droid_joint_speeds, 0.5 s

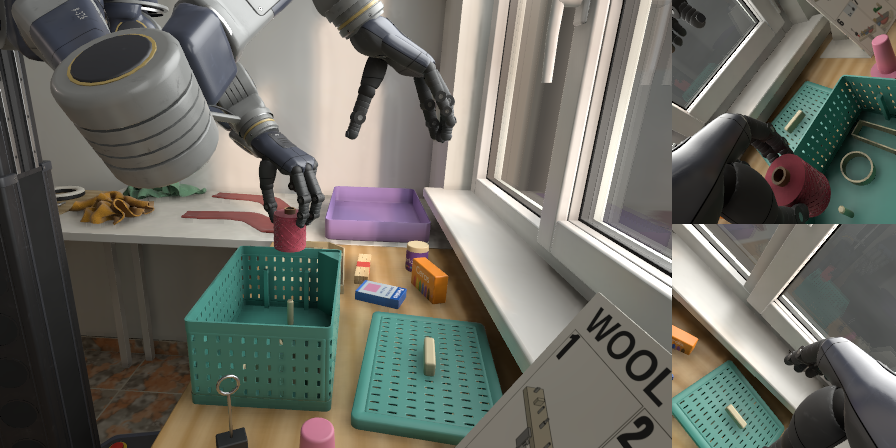R joints 51 72 -58 107 53 -97 38, 510 -232 349, 0 0 -100, 100 0 0, 96, tips 15 -12 123, 21 106 124, 4 106 125, -13 107 122, -28 104 102. L joints 6 51 -81 107 22 -79 49, 373 -129 202, 7 -7 -100, -74 66 -10, 44, tips 16 -15 124, 24 -74 125, 7 -75 125, -10 -43 56, -22 -42 51. Torso joints 647. Base. Camera 339 -794 403, 16 94 -30, 99 -16 2

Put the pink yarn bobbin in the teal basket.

[0.00, 0.00, 0.00, 0.00, 0.00, 0.00, 0.00, 0.00, 0.000, 0.000, 0.000, 0.000, 0.000, 0.000, 0.000, 0.000, 0.000, 0.000, 0.000, 0.000, 0.000, 0.000, 0.000, 0.07, -0.11, -0.12, -0.03, -0.13, 0.12, -0.01, 0.69, 0.000, 0.000, 0.000, 0.000, 0.000, 0.000, 0.000, 0.000, 0.000, 0.000, 0.000, 0.000, 0.000, 0.000, 0.000, 0.000, 0.000, 0.000, 0.000]
